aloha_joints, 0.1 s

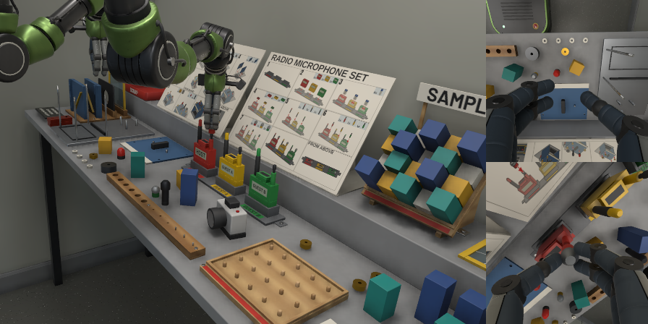R joints -34 23 75 10 -65 162, 544 114 165, -6 -8 -100, -62 -78 10, 12, tips 0 -14 145, 12 16 146, -12 15 146. L joints 24 -13 136 -34 -99 -133, 328 399 272, 0 -1 -100, 11 99 -1, 31, tips 0 25 145, 12 -23 147, -12 -24 146. Torso joints 824. Base. Camera -111 -848 501, 59 73 -36, 79 -60 8
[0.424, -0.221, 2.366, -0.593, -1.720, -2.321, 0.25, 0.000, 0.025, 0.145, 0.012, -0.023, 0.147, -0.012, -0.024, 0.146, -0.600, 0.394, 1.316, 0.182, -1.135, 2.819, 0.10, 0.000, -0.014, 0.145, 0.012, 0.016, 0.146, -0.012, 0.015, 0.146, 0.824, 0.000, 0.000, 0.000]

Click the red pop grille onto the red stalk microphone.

[0.424, -0.221, 2.367, -0.593, -1.719, -2.321, 0.25, 0.000, 0.025, 0.145, 0.012, -0.023, 0.147, -0.012, -0.023, 0.146, -0.600, 0.391, 1.305, 0.183, -1.120, 2.817, 0.00, 0.000, -0.005, 0.141, 0.012, 0.008, 0.144, -0.012, 0.007, 0.143, 0.824, 0.000, 0.000, 0.000]
